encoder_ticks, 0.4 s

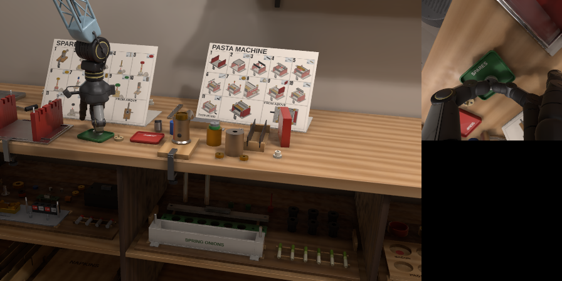R joints 9 41 -4 111 10 26 -56, 672 -124 24, 4 2 -100, 81 59 4, 2, tips 0 -15 157, 30 117 164, 0 10 160, -30 117 164. Torso joints 557. Camera -794 -851 600, 91 21 -35, 23 -97 3
2148,2513,2000,3311,2156,2349,1407,2,0,-15,157,30,117,164,0,10,160,-30,117,164,557

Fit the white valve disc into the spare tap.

2153,2465,1968,3303,2167,2407,1459,0,0,-12,157,30,106,170,0,6,158,-30,107,170,557
